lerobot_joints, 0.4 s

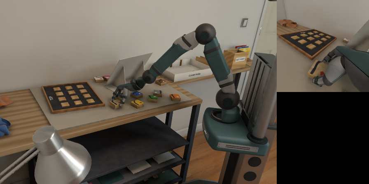R joints 11 23 120 -10 43, 627 -74 39, 36 35 -86, 72 -69 2, 33, tips 15 12 125, 15 77 125, 6 44 63. Torso joints 488. Base. Camera 423 1245 708, 6 -91 -41, -99 -10 8
{"j1.pos": 10.9, "j2.pos": 22.6, "j3.pos": 120.2, "j4.pos": -10.0, "j5.pos": 43.2, "grip.pos": 35, "thumb_x.pos": 14.9, "thumb_y.pos": 12.3, "thumb_z.pos": 124.5, "index_x.pos": 14.7, "index_y.pos": 77.1, "index_z.pos": 125.2, "middle_x.pos": 6.2, "middle_y.pos": 44.1, "middle_z.pos": 63.1, "t1.pos": 487.8, "forward.pos": 0.0, "left.pos": 0.0, "turn_left.pos": 0.0}

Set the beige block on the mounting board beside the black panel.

{"j1.pos": 10.4, "j2.pos": 24.1, "j3.pos": 120.0, "j4.pos": -11.5, "j5.pos": 43.7, "grip.pos": 37, "thumb_x.pos": 15.0, "thumb_y.pos": 10.1, "thumb_z.pos": 124.5, "index_x.pos": 14.9, "index_y.pos": 79.5, "index_z.pos": 125.2, "middle_x.pos": 6.2, "middle_y.pos": 43.6, "middle_z.pos": 63.1, "t1.pos": 487.9, "forward.pos": -0.1, "left.pos": 0.0, "turn_left.pos": 0.0}
